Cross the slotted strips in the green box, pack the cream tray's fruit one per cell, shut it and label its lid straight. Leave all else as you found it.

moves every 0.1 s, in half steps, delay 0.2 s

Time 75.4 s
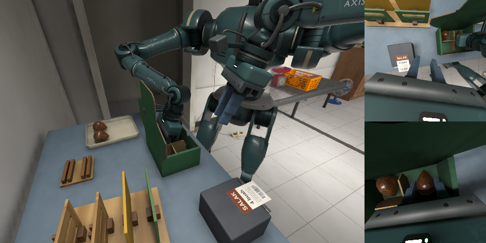C532 R481609380469595494459492591042e446538434 L523553337466594496489501599028e616494334

hold
R500500500500500500510
R500500500500500500505
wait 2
R500494500
R501476498
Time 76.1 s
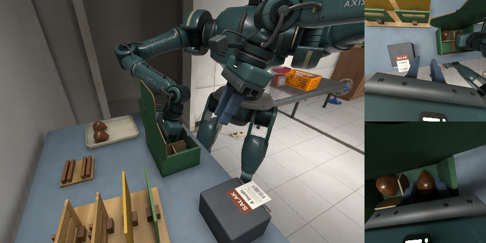C532 R481609380469595494459492591048e446538434 L523553337466594496489501599028e616494334

R502460497
R501450498
R503442499
R505436503
R503436514499502497505e491468510
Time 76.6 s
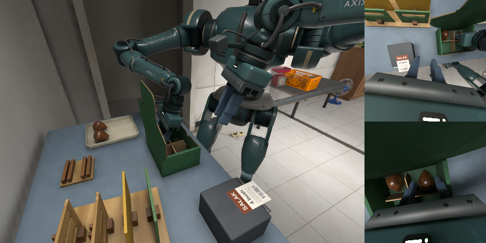C532 R482598379469595494458492591047e445534434 L523553337466594496489501599028e616494334

R490450532502502494500e480468533
R478466548502502489500
R467478560505502486500
R460484570504502483500
R454486580505502482500
